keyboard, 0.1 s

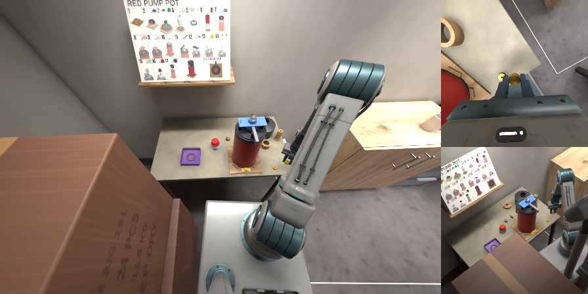R 382 729 423, 0 100 0, 86 0 -51, 24. Base. Head 2 54. Camera 1512, 0 81 58, 100 0 0

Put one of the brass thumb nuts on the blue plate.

> a11 r22 s3 q9 x6
